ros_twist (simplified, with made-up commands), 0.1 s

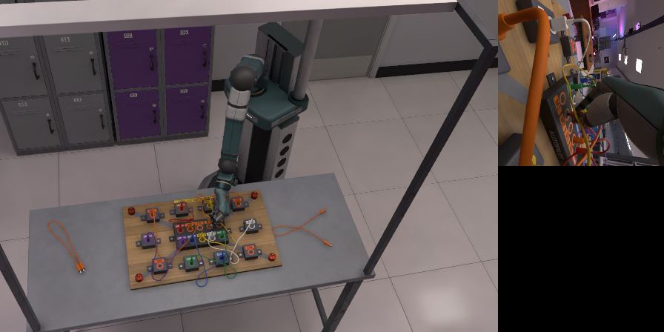R 544 363 65, 63 -6 -78, 28 95 15, 0, tips 12 37 125, 16 58 127, 7 45 63. Base. Camera 1314 1243 1846, -46 -44 -77, -76 64 10

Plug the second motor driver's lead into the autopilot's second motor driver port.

twist: {linear: {x: -0.001, y: 0.004, z: 0.022}, angular: {x: 0.00, y: 0.00, z: 0.00}}
gripper: {position: 0.000}
thumb: {thumb_x: 0.000, thumb_y: 0.000, thumb_z: 0.000}
index: {index_x: 0.000, index_y: 0.000, index_z: 0.000}
middle: {middle_x: 0.000, middle_y: 0.000, middle_z: 0.000}
cmd_vel: {linear: {x: 0.000, y: 0.000}, angular: {z: 0.00}}
